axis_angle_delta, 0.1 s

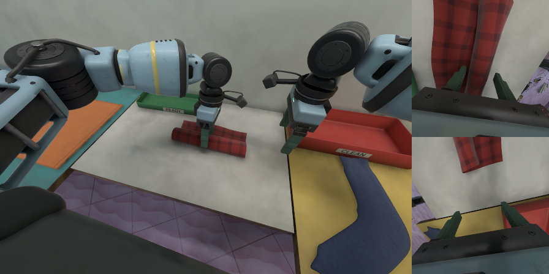R 542 -103 112, 0 1 -100, 100 1 0, 90. L 534 113 40, -22 1 -98, -98 -1 22, 62. Base. Head 17 49. Camera 222 23 412, 63 19 -75, 29 -96 0

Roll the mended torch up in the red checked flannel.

right position: 0.0 0.0 0.0
left position: -0.3 0.0 0.1; rotation: -0.01 -1.00 -0.03 18.4
base: 0.0 0.0 0.0
